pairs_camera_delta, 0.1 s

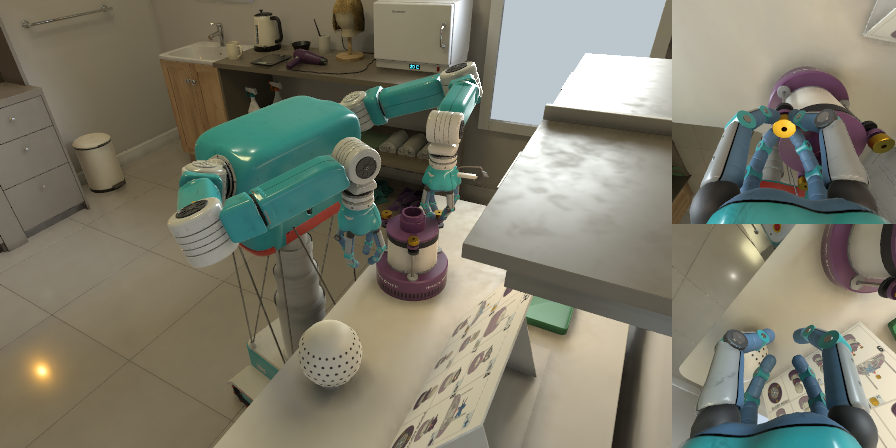R 50 64 956, 7 83 56, 86 23 -45, 32, tips 0 -23 124, 23 0 123, 0 23 123, -22 0 123. L 246 -27 1125, 6 84 54, 37 49 -79, 19, tips 0 16 123, 15 0 123, 0 -16 122, -17 0 123. Base. Camera 783, -6 -83 -55

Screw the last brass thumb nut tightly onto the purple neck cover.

R: position x=+0 y=+0 z=+0 grip=+1 thumb thumb_x=+0 thumb_y=+0 thumb_z=+0 index index_x=+0 index_y=+0 index_z=+0 middle middle_x=+0 middle_y=+0 middle_z=+0 ring ring_x=+0 ring_y=+0 ring_z=+0 | L: position x=+0 y=-1 z=+0 rotation rx=+1.4 ry=+24.7 rz=+16.1 grip=-15 thumb thumb_x=+0 thumb_y=-14 thumb_z=-7 index index_x=-20 index_y=+0 index_z=-11 middle middle_x=+0 middle_y=+18 middle_z=-9 ring ring_x=+20 ring_y=+0 ring_z=-11 | base forward=+0 left=+0 turn_left=+0.0
